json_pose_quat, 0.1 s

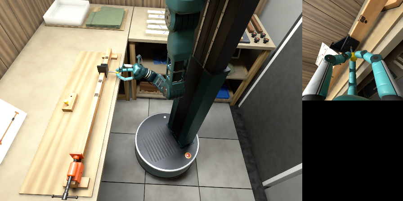R 262 -275 55, 86 -49 -13, -11 6 -99, 13, tips 0 -12 152, 14 8 152, -14 8 152. Base. Camera 469 527 843, -29 -53 -79, -90 43 5
{"arm": {"position": [0.262, -0.275, 0.055], "rotation": [0.332, -0.378, 0.650, -0.570], "gripper": 0.013, "thumb": [0.000, -0.012, 0.152], "index": [0.014, 0.008, 0.152], "middle": [-0.014, 0.008, 0.152]}, "base": [0.000, 0.000, 0.000]}

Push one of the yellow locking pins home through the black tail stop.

{"arm": {"position": [0.267, -0.278, 0.055], "rotation": [0.332, -0.378, 0.649, -0.570], "gripper": 0.000, "thumb": [0.001, 0.004, 0.144], "index": [-0.006, -0.006, 0.139], "middle": [0.006, -0.001, 0.141]}}
